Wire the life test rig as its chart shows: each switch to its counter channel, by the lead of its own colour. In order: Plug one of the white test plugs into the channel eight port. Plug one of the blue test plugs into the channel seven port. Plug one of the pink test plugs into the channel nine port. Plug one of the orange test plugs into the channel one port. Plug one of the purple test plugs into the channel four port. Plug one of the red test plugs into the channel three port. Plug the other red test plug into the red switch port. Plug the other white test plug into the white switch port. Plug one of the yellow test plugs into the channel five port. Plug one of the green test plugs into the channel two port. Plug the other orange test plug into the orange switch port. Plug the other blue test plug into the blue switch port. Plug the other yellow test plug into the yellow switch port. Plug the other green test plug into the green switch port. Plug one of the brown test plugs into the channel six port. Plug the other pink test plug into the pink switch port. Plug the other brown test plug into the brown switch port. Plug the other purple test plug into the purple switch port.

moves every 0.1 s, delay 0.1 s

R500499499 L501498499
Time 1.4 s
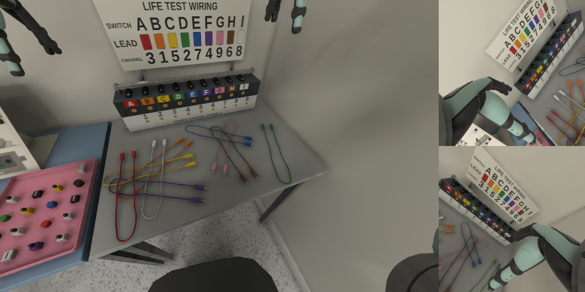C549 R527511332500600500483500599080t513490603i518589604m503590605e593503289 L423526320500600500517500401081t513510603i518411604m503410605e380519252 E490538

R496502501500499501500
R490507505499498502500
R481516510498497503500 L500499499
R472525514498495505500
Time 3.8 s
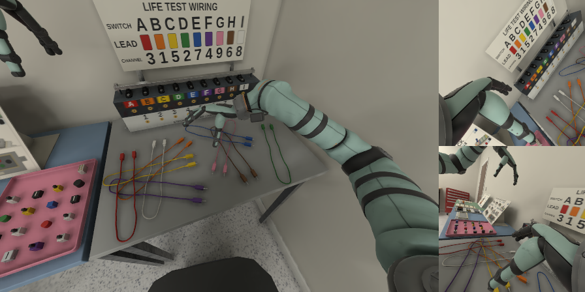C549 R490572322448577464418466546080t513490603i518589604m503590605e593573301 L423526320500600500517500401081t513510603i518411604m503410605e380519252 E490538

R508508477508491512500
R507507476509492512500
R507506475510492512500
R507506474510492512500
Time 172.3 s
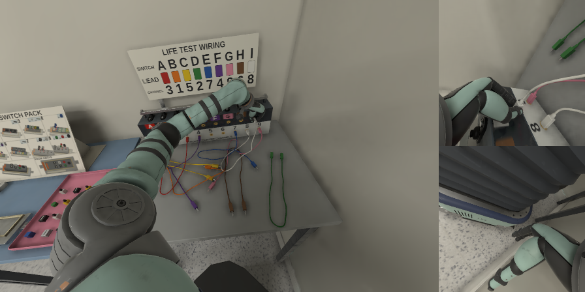C543 R554741177518588456478547585080t513490603i518589604m503590605e537624157 L531598393495594534401500486000t515471604i514453606m506462553e449571341 E541537

L499498497
L499498497
Lt504471486i506530483
Lt502489497i502511496
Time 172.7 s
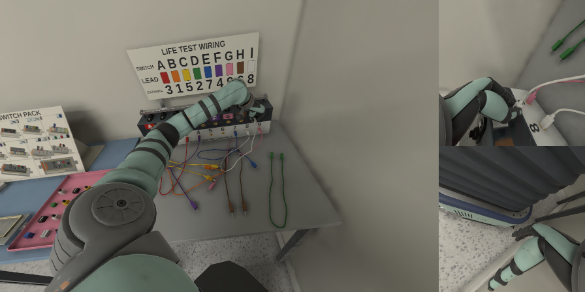C543 R554741177519588456478547585080t513490603i518589604m503590605e537624156 L531598391495594534401500487000t513470604i514453606m506462553e448571340 E541537

Lt500501500i500499500
Lt501501500
Lt501502499i500499499
Lt501502499i500499499
Lt501505500i500495500m500500501
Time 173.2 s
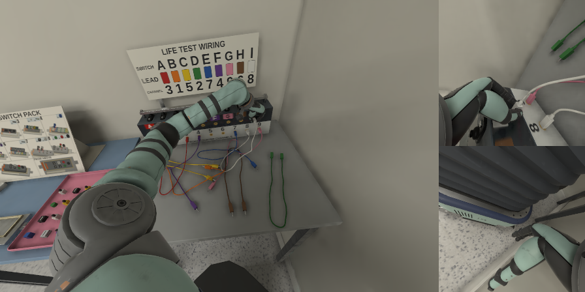C543 R554741177519588456478547585080t513490603i518589604m503590605e537624156 L531597391495594534401500486004t513473604i514450606m506462553e448571341 E541537

Lt500506501i499492500m500500502
Lt499504501i499494500m500501506
Lm500500505
L500497498m499500505
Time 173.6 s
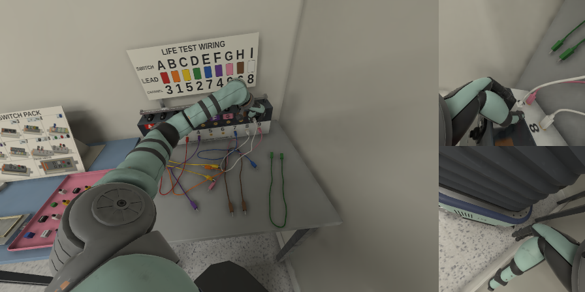C543 R554741177519588456478547585080t513490603i518589604m503590605e537624156 L531597391495594534401500486012t513478604i513443606m506463555e448571341 E541537

L499489493500501500500i500501500
L498483488500503500500i500501500
L492486485501509500500m500500502
L486494484501514501500
